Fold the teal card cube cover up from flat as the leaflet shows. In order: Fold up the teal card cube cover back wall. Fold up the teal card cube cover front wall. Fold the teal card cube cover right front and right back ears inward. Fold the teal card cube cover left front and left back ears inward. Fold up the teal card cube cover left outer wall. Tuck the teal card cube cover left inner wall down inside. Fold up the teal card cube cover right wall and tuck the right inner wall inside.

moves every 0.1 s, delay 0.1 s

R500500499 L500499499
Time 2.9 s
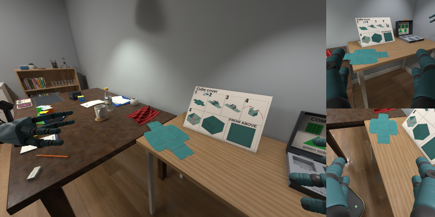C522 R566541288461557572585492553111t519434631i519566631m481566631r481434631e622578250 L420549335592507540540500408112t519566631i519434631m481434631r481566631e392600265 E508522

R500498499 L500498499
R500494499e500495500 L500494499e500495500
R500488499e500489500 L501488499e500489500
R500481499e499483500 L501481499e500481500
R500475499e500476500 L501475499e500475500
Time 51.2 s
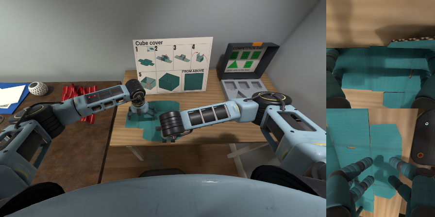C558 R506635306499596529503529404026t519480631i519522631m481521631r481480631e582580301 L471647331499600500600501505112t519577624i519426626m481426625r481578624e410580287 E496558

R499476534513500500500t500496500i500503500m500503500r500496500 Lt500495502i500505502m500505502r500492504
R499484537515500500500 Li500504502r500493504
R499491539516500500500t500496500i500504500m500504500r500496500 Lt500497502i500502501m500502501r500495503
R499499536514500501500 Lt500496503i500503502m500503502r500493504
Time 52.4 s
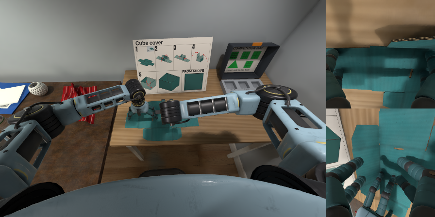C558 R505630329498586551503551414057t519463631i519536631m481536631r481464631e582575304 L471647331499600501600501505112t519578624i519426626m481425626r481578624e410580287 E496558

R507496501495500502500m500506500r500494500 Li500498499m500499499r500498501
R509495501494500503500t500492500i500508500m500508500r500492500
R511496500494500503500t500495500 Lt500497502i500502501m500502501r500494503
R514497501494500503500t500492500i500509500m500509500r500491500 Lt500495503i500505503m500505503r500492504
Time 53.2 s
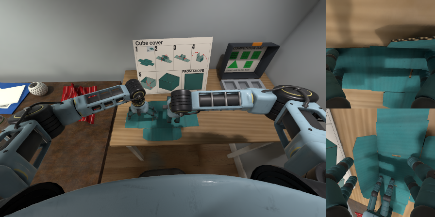C558 R512629330494591540501540408090t519447631i519553631m481553631r481447631e590572301 L471647331499600501600501505112t519577624i519426626m481426626r481577624e410580287 E496558

R516499506494499503500e517491492 Li500500499m500499500r500497502
R516500507494499503500t500492500i500508500m500508500r500492500 Lt500499501i500499500
R516500507494499503500i500506500m500506500r500494500 Li500499500m500499500r500498502
R515501507494500503500t500492498i500508498m500508498r500492498 Lt500499501r500498501
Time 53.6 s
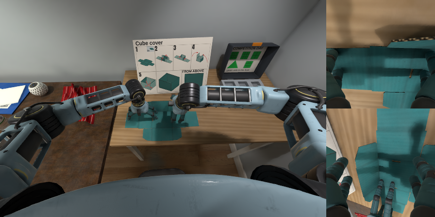C558 R517629331490594533500534406108t519438631i519562631m481562631r481438631e596570298 L471648331499600500600501505112t519578624i519425625m481425626r481578624e410580287 E496558

R513502507494500503500m500506498 Lt500499500
R512503507493499503500t500493497i500507497m500507497r500493497 Li500499499m500499499
R509503506494499503500
R506502505
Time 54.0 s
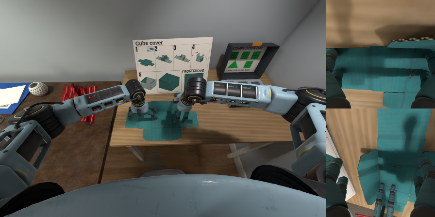C558 R521630334487596526500527404111t519430629i519569629m481569629r481431629e600569296 L471648331499600500600501505112t519578624i519425625m481425625r481578624e410580287 E496558

R503501502 Lt500498502i500501501m500501501r500496502
Lt500495503i500505503m500505503r500492504
Li500506503m500506503r500491504
Lt500496502i500504502m500504502r500494504
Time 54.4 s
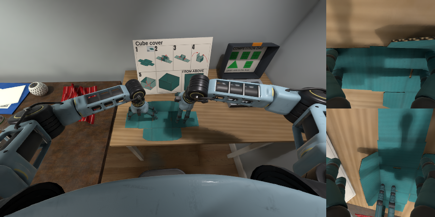C558 R522630334486596524500524403111t519428628i519571628m481571628r481429628e601568295 L471648331499600501600501505112t519577624i519425626m481426626r481577624e410580287 E496558

Lt500498501i500502501m500502501r500496503
R499499500499500500500t500501501i500498501m500499501r500502501 Li500499500m500500499r500497502
R500495498t500505502i500492503m500493503r500508503 Lt500499500r500497501
R500489496t500506503i500494503m500495503r500506503 Lm500499500r500498501
R500484493t500503501i500498501m500497501r500502501 Li500499499m500499500
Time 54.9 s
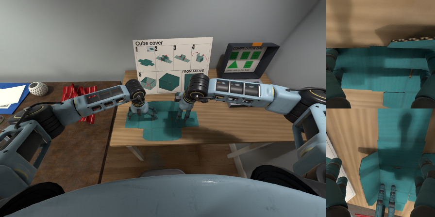C558 R522630334486596523500524403111t519431629i519568630m481568630r481432630e601568295 L471648331499600500600501505112t519577624i519425626m481425625r481578624e410580287 E496558

R500481492t500506503i500493503m500493503r500507503 Lt500498501i500501500m500501501r500496502
R500481490t500506500i500495500m500495500r500505500 Lt500496502i500504501m500504502r500493503
R500483490t500503501i500497501m500497501r500503501 Lt500495503i500505503m500506503r500492504
R499488488500500499500t500504501i500493502m500493502r500506502 Li500506503r500492504
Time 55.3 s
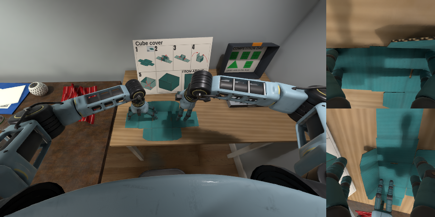C558 R522624332486596524500524403107t519438631i519562632m481562632r481438632e602566294 L471648331499600500600501505112t519577624i519426625m481425625r481577624e410580287 E496558

R498493487500500498500t500504499i500492499m500492499r500508499 Lm500506503
R494498486500500497500t500505500i500498500m500498500r500502500 Li500505502m500505502
R490500484500500497500i500497500m500497500r500503500 Lt500497502i500503501m500503501r500495503
R485502483500500496500t500503500i500499499m500498499r500501499 Lt500498501i500501500m500501500r500496502
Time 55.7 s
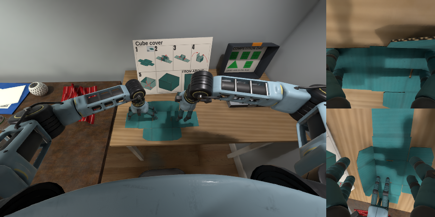C558 R522622328487596524500524403097t519443631i519557632m481557632r481443632e602566295 L471648331499600501600501505112t519577624i519426626m481426626r481577624e410580287 E496558

R481502481500500496500t500510500i500491499m500491499r500509499 Li500499500m500500501r500497502
R478503480500500496500t500510500i500491499m500491499r500509499 Lt500499501i500499500m500499500r500497502
R476504479500500496500t500510499i500490499m500490499r500510499 Lt500497502i500501501m500502501r500495503
R476505478500500496500t500499500i500500499m500499500r500500499e473505516 Lt500498501m500501500r500496502
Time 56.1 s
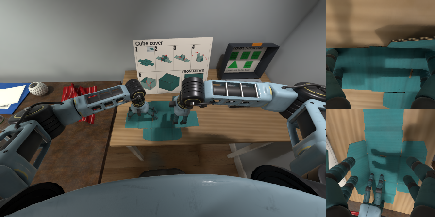C558 R516622322492597524501524403080t519452632i519548631m481549631r481451631e597567298 L471648331499600501600501505112t519577624i519425626m481425626r481578624e410580287 E496558

R476505477500500496500t500504500i500493500m500493500r500507500 Li500501500r500497502
R479505478500499496500t500505500i500495500m500495500r500505500 Lt500499501i500499500m500499500
R482506478500499496500t500511500i500489500m500489500r500511500 Lt500499501r500498502
R486507479500500496500t500511500i500490500m500490500r500511500
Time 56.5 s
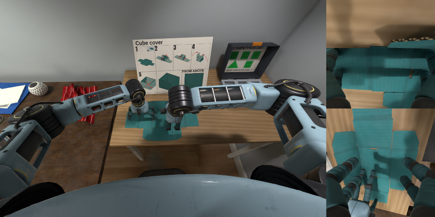C558 R509624315496597524502524403068t519458631i519542631m481542631r481458631e589569303 L471647331499600501600501505112t519578624i519425626m481425625r481578624e410580287 E496558

R491508479500500497500t500503500i500494500m500494500r500506500 Li500499499r500498501
R495510480t500503500i500496500m500496500r500504500 Lt500499500m500499499
R498512481500500499500t500510500i500490500m500490500r500510500
R500516481501500499500t500503499i500496499m500496499r500504499 Li500498499
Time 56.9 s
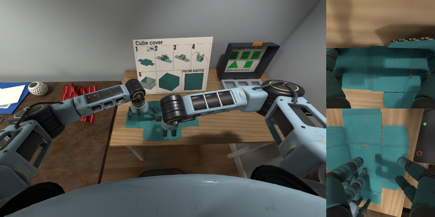C558 R506626309499597525503525403052t519465632i519534631m481534631r481466631e583571305 L471647331499600500600501505112t519578624i519425626m481425625r481578624e410580287 E496558

R500519481t500505499i500492499m500492499r500508499 Lr500498501
R500522481501500500500t500505500i500495500m500495500r500505500 Lt500497502i500503501m500503501r500494503
R500524481501500500500t500511500i500490500m500490500r500510500 Lt500495503i500506503m500506503r500492504
R501526482t500511500i500490500m500490500r500510500 Lt500494503i500506503r500491505
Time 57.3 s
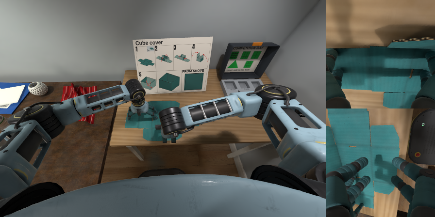C558 R506632303500597526503526403036t519474631i519526631m481526631r481474631e581575304 L471647331499600500600501505112t519578624i519425625m481425625r481578624e410580287 E496558

R501527482501500500500t500503499i500495499m500495499r500505499 Lt500495503
R501525487t500504500i500497500m500497500r500503500 Lt500496502i500504502m500504502r500493504
R500522492t500502500i500498500m500498500r500502500 Lt500497502i500502501m500502501r500495503
R500518497t500506499i500493498m500493498r500507498 Lt500498501i500501500m500501500r500496502
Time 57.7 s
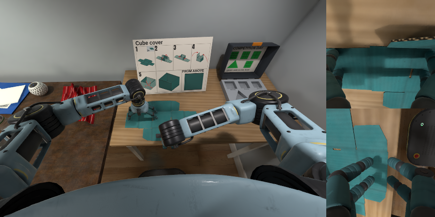C558 R507641298500596527503527404020t519482631i519519630m481519631r481481630e580579302 L471647331499600501600501505112t519577624i519426626m481426626r481577624e410580287 E496558

R500515499t500501500i500499500m500499500r500501500 Lt500499501i500499500m500499500r500497502
R500510500t500503499i500495499m500495499r500505499 Lr500497501
Rt500500501i500500501m500500501r500500501 Lt500499501i500499500m500499500r500498501
Rt500503499i500495499m500495499r500505499 Li500499499
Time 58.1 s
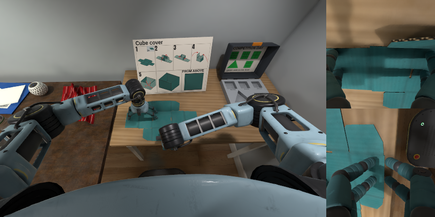C558 R507645298499596527503527404012t519485630i519514630m481514630r481486630e580581301 L471647331499600501600501505112t519578624i519425626m481425625r481578624e410580287 E496558

Rt500498501i500503502m500504502r500497501 Lt500499500
R500502500501500500500i500505502m500505502r500497501 Lm500499499
Rm500507503 Lr500498501
Ri500507503
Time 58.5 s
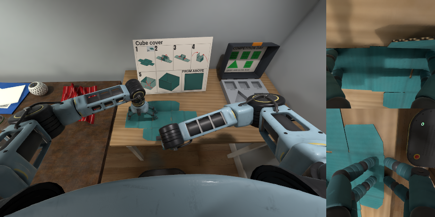C558 R507645298499596527503527404012t519484631i519513630m481513630r481485630e580581301 L471647331499600501600501505112t519578624i519425625m481425625r481578624e410580287 E496558

Ri500507503m500508503 Lt500496502i500503502m500503502r500494503
R500502500i500508503 Lt500494503i500506503m500506503r500491505
R500504504i500509503m500509503 Li500506503m500506503
R499505508i500509503m500510503
R499505511i500510503m500510503 Lr500492504
R499506513m500509503 Lt500496502i500503502m500504502r500493503
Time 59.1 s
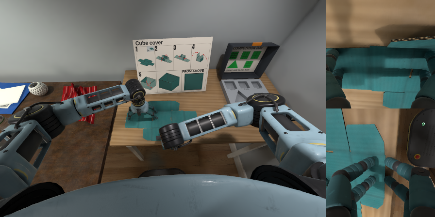C558 R506645299499596527503527404015t519484631i519515630m481515631r481484631e580581302 L471647331499600501600501505112t519576624i519426626m481426626r481577624e410580288 E496558

R499504512m500508502 Lt500498502i500502501m500502501r500495503
R499501510m500506502 Lt500498501i500501500m500501500r500496502
R500500507m500504502 Lt500499501i500499500m500499500r500497502
R500497505i500502501m500502501
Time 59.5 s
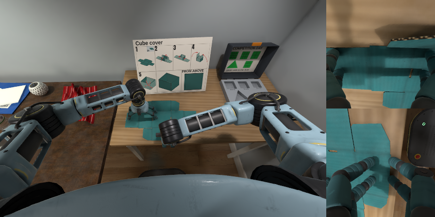C558 R506644302499596526504526404021t519484631i519521632m481521632r481484631e580580302 L471647332499600501600501505112t519577624i519427626m481426626r481577624e410580288 E496558

R500493503i500500501m500499501e500494503 Li500499499r500498501
R500487503t500498500m500499500r500498500 Lt500499500i500498499m500499499
R500478506i500498499m500497499
R500471511t500496500i500499498m500499498r500496500 Lm500498499r500498501
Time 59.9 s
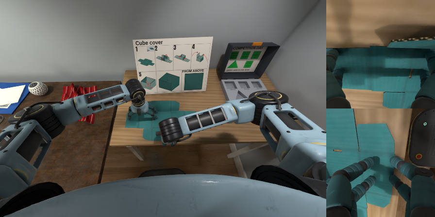C558 R506642302499596527503527404023t519483631i519523633m481523633r481483631e580579302 L471647331499600500600501505112t519577624i519426626m481425626r481578624e410580287 E496558

R500468518503500500500i500499498m500499498 Lt500498501i500501500m500500501r500497502
R499468524506500500500t500496500i500501499m500501499r500496500 Lt500495503i500505502m500504502r500492504
R499471530510500500500 Li500506503m500506503r500491505
R499476534513500500500t500496500i500503500m500503500r500496500 Lt500495503
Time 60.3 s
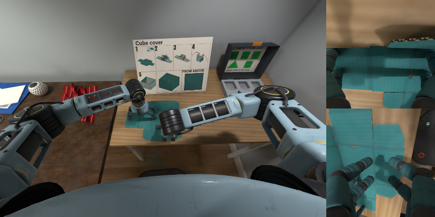C558 R506633307499596530503530405026t519479631i519521631m481521631r481479631e581575304 L471647331499600500600501505112t519577624i519425625m481425626r481578624e410580287 E496558

R499484538515500501500m500503500 Li500504502m500504502r500493504
R499492539516500501500t500496500i500504500m500504500r500496500 Lt500497502i500502501m500502501r500495503
R499499536514500500500r500497500 Lt500498501i500501500m500501500r500496502
R499504532512500500500t500495500i500506500m500506500r500494500 Lt500499501i500499500m500500499r500497502
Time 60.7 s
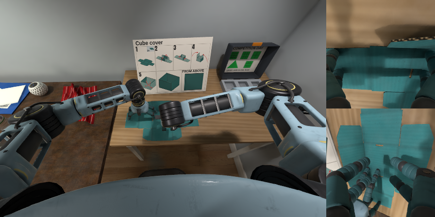C558 R506627319499590543503543410033t519475631i519524631m481524631r481476631e582571305 L471647331499600500600501505112t519577624i519426626m481426626r481578624e410580287 E496558

R500507524508500500500 Li500499500
R500510517t500495500i500505500m500505500r500495500 Lt500499501i500499500m500499500r500498501
R500510509t500495500i500506500m500506500r500494500 Li500499499
R500508504499500500500t500495500i500506500m500506500e499498501 Lt500499500m500499500
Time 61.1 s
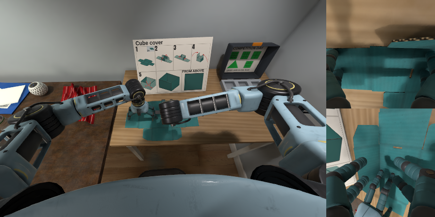C558 R505628328499586552503552415044t519470631i519530631m481530631r481470631e581571305 L471647331499600501600501505112t519578624i519425626m481425625r481578624e410580287 E496558

R501504501498500500500t500493500i500507500m500507500r500493500e500499500 Lr500498501
R502501500497500500500t500495500e503497500 Li500499499
R504498500496500501500t500493500i500508500m500508500r500492500e508498498
R506496501495500502500i500506500m500506500e511494498 Lt500497502i500502501m500503501r500494503
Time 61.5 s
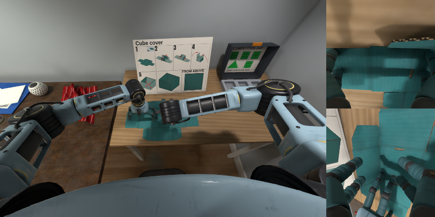C558 R506630329499586551503551414058t519462631i519537631m481537631r481463631e581571305 L471648331499600500600501505112t519578624i519425625m481425625r481578624e410580287 E496558

R509495501494500503500t500492500i500509500m500509500r500491500e515494496 Lt500495503i500506503m500506503r500492504
R512496501494500503500t500495500i500506500m500506500r500494500 Lt500494503r500491504
R514497501493500503500t500492500i500509500m500509500r500491500
R515498502493500503500i500506500m500506500r500494500 Lt500496502i500503502m500504502r500494504
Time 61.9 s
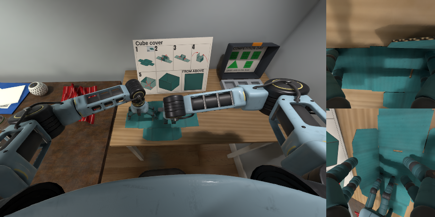C558 R508629329496589546502546411074t519454631i519545631m481545631r481455631e585569304 L471648331499600500600501505112t519577624i519426626m481426626r481577624e410580287 E496558

R516498504494500503500t500492500i500509500m500509500r500491500 Lt500497502i500502501m500503501r500495503
R516498505494500503500t500494500 Lm500502501
R516499506494500503500t500492500i500508500m500509500r500491500 Lt500498501i500501500r500496502
R516499506493499503500t500494500i500506500 Lt500498501i500499500m500500501r500497502
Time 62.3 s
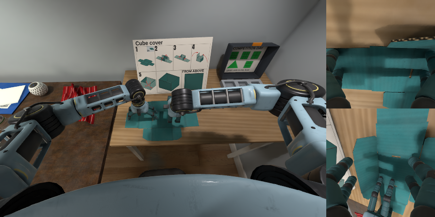C558 R513629330493592539501539408092t519446632i519554632m481554631r481446631e591568302 L471647331499600501600501505112t519577624i519426626m481426626r481577624e410580287 E496558

R516500507493499503500t500492500i500508500m500508500r500492500 Lt500499501m500499500
R516500507494499503500i500507500m500506500r500494500 Li500499500r500498502
R515501507494500503500t500493498i500508498m500508498r500492498 Li500499499r500498501
R513502507494500503500t500494498i500506498m500506498r500494498 Lt500499500m500499499
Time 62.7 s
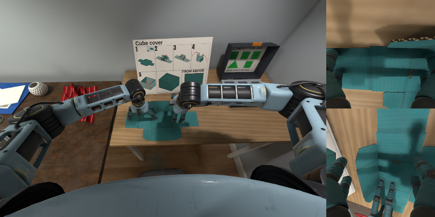C558 R518629332490594532500532405110t519436631i519563632m481563631r481437631e597566299 L471647331499600500600501505112t519578624i519425626m481425626r481578624e410580287 E496558

R511503507494500503500t500493497i500507497m500507497r500493497 Li500498499
R509503506494499503500
R506502504i500503498 Lr500498501
R503501502 Lt500497502i500503502m500503502r500495503
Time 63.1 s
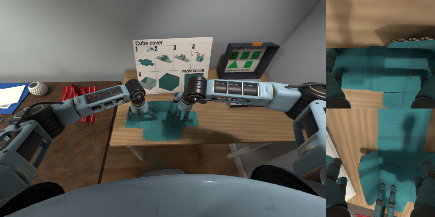C558 R521630334487596526500526403111t519429629i519571629m481570629r481430629e600566296 L471648331499600500600501505112t519578624i519424625m481425625r481578624e410580287 E496558

Lt500495503i500506503m500505503r500492504
Li500506503m500506503
Lt500496502i500504502m500504502r500494503
Lt500498502i500502501m500502501r500496503
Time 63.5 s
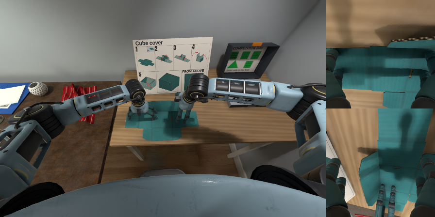C558 R522630334486596524500524403111t519428628i519572628m481572628r481429628e601566296 L471647331499600500600501505112t519577624i519426626m481425626r481578624e410580287 E496558

R500499500t500502501m500498501 Lt500499501i500501500m500501500r500497502
R500495498t500506502i500495502m500493503r500506502 Li500499500m500500499
R500489496t500506503i500496503m500494503r500504503 Li500499499m500499499r500498501
R500484494m500495502
R500481492t500506501i500497502m500496501r500503502 Lt500499500
R500481490i500494501m500495500r500506501 Li500499500m500499500
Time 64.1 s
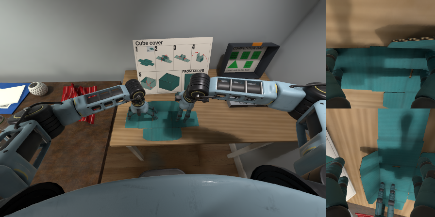C558 R522627334486596524500524403111t519434631i519568630m481566631r481432630e602565296 L471648331499600501600501505112t519578624i519425625m481425625r481578624e410580287 E496558

R500483489t500505500i500493500m500495500r500506500
R499488488t500504500i500495500m500495500 Lt500498501i500501501m500501501r500497502
R498493487499500499500t500505500i500491500m500495500r500509500 Lt500497502i500503502m500503502r500495503
R495498486499500497500t500504500i500495500m500495500r500505500 Li500502501m500502501
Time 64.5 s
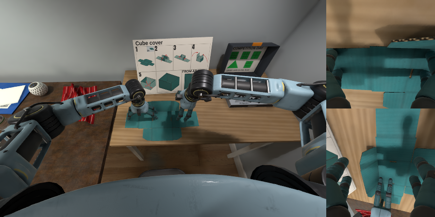C558 R522622330486596524500524403104t519441631i519561631m481560631r481438631e603563295 L471648331499600500600501505112t519578624i519424625m481424625r481578624e410580287 E496558

R490500484500500496500t500504500i500490500m500490500r500509500e490498509 Lt500498501r500496502
R485502483500500496500t500504500i500496500m500495500r500504500 Li500501500m500501500r500497502
R481502481500500496500t500510500i500491500m500491500r500509500 Lt500499501i500500499m500499500r500498501
R478503479500500496500t500504500i500496500m500496500r500504500 Lt500499501i500499500
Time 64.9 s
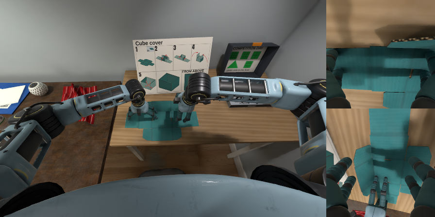C558 R520622326489596524501524403090t519446631i519553631m481552631r481447631e600563297 L471648331499600500600501505112t519577624i519425625m481425625r481578624e410580287 E496558

R477504478500500496500t500508500i500491500m500491500r500509500
R476505478500500496500t500504500i500496500m500496500r500504500
R477505478500500496500t500509500i500491500m500491500r500509500
R478506478500500496500t500502500i500496500m500496500r500503500 Li500500499m500500499r500498501
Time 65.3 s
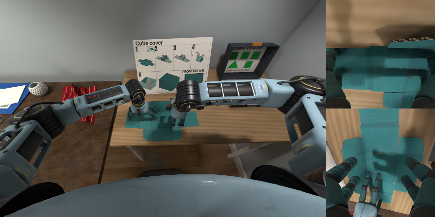C558 R513623319493597524502524403074t519455631i519545631m481544631r481454631e593564302 L471648331499600500600501505112t519578624i519424625m481424625r481578624e410580287 E496558

R481506478500499496500t500504500i500492500m500492500r500508500
R486507479500499496500t500504500i500495500m500495500r500508500 Li500499499m500499499
R491507480t500510500i500490500m500490500r500511500 Lr500498501
R495510480500500498500t500511500i500495500m500495500r500506500
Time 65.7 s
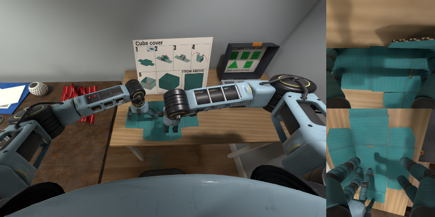C558 R508625313498597524503525403061t519460631i519538631m481537631r481462631e585567305 L471648331499600501600501505112t519578624i519424625m481424625r481578623e410580287 E496558

R498512480t500512500i500490500m500490500r500509500
R500516481501500500500t500506500i500495500m500495500r500505500
R501519481501500500500t500506500i500490500m500490500r500511500
R501522481501500500500t500506500i500494500m500494500r500506500
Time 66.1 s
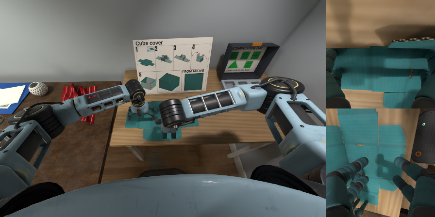C558 R506629307499597525503525403040t519473632i519529631m481529631r481471632e582570306 L471648331499600501600501505112t519578624i519424625m481424625r481578623e410580287 E496558

R501525481501500500500t500506500i500489500m500494500r500506500
R500527482502500500500t500506500i500494500m500494500r500506500
R500527482t500505500i500494500m500494500r500506500e494513497
R500525487t500504499i500495499m500495499r500505499
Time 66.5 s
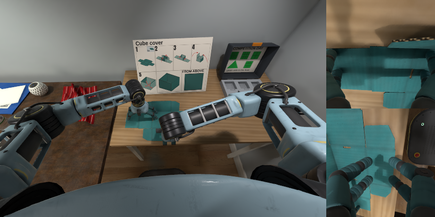C558 R507636301499596526504526404023t519480632i519520632m481521631r481479632e580574304 L471648331499600501600501505112t519578624i519424625m481424625r481578623e410580287 E496558

R501521493t500507498i500490497m500491497r500509497
R501518497t500501500i500499500m500499500r500501500
R500515498t500498500
R500510499t500497501 Li500501501m500500501
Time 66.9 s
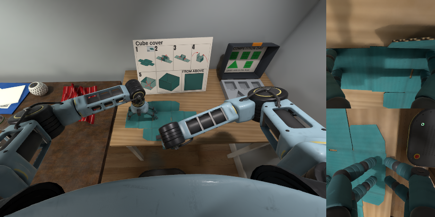C558 R507643298499596527504527404010t519486630i519513630m481514630r481486630e579577304 L471648331499600501600501505112t519578624i519424625m481424625r481578623e410580287 E496558

hold
hold
Ri500503501
Ri500504501m500503501 Li500500499
Ri500505501 Lm500500499
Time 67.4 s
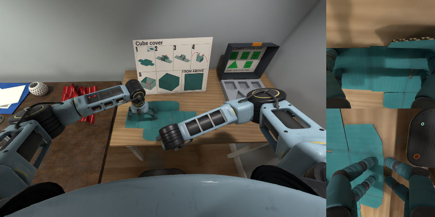C558 R507645298499596527504527404014t519483631i519514630m481514630r481484631e579578303 L471648331499600501600501505112t519578624i519424625m481424625r481578623e410580288 E496558

Rt500498500i500508502m500507502r500497500
R501497500i500509502m500508502
R501492498t500496500i500512502m500510502r500496500 Li500500501
R500488493502500500500i500512502m500511502 L500504495t500497502i500503502m500503502r500495503
R500486488503500500500t500496500i500510501r500496500 L500504490t500495502i500505503m500505503r500493504
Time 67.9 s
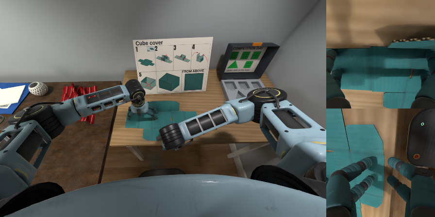C558 R507644297499596527504527404025t519480631i519522632m481521632r481480631e579578303 L471648331499600501600501505112t519578624i519424624m481424624r481578623e410580287 E496558

R499488485504500500500i500501500m500501500 L500504485t500496502i500504502m500504502
R500492484505500500500t500496500i500499499m500500499r500496500 L500504481t500497501i500502501m500502501r500495502
R500496484505500500500 L499505479t500498501i500501501r500496502
R500499485505500500500t500497500i500501499m500502499r500496500 L500505479m500501501r500497502
